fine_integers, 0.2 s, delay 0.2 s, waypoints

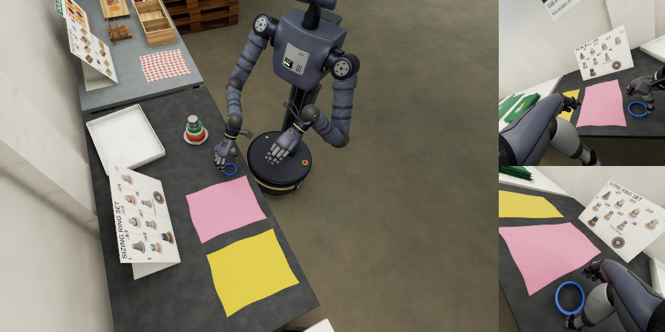R 608 8 64, 3 21 -98, 100 0 3, 85, tips 15 -3 125, 21 97 125, 4 98 125, -13 98 122, -28 98 106. L 509 201 243, 17 -17 -97, -98 0 -17, 96, tips 15 12 123, 21 -106 124, 4 -106 125, -13 -107 122, -28 -104 102. Base. Camera 1117 493 1159, -44 -31 -85, -64 77 5
60781,762,6403,-21200,-21266,-2529,8547,1503,-308,12457,2107,9724,12520,427,9753,12529,-1268,9804,12191,-2795,9825,10557,50918,20089,24282,-21850,22239,-3828,9600,1503,1204,12307,2110,-10570,12422,397,-10624,12529,-1254,-10688,12155,-2814,-10440,10221,0,0,0

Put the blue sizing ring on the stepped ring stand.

60890,1277,6284,-21315,-21166,-2637,8604,1515,-353,12448,2101,9718,12518,429,9784,12527,-1275,9757,12110,-2797,9810,10563,50825,20021,24342,-21840,22239,-3847,9600,1503,1204,12307,2110,-10569,12422,397,-10624,12529,-1254,-10688,12155,-2814,-10439,10221,6,-2,4
